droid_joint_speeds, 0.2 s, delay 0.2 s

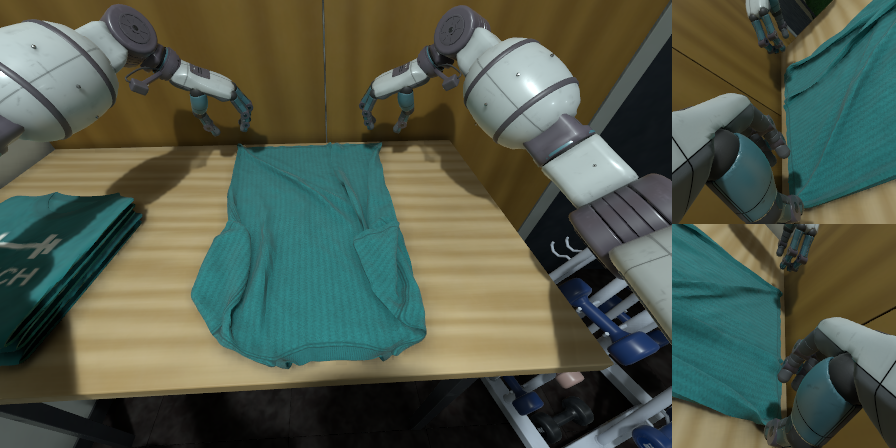R joints 106 31 -45 70 80 -74 -50, 968 -171 113, 27 -1 -96, 31 95 8, 50, tips 21 22 153, 30 93 155, 6 93 154. L joints 118 41 -70 66 104 -64 -59, 968 241 116, 28 -1 -96, -27 96 -8, 50, tips 21 -23 153, 30 -93 155, 6 -93 154. Torso joints 278. Base. Head -3 44. Camera 260 -4 431, 72 -4 -70, -5 -100 0

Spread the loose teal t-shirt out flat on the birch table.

[-0.02, 0.16, -0.04, 0.41, 0.08, -0.15, 0.43, 0.58, 0.000, 0.000, 0.000, 0.000, 0.000, 0.000, 0.000, 0.000, 0.000, 0.01, 0.24, 0.01, 0.44, 0.05, -0.14, 0.29, 0.58, 0.000, 0.000, 0.000, 0.000, 0.000, 0.000, 0.000, 0.000, 0.000, 0.003, 0.000, 0.000, 0.00, 0.00, 0.00]
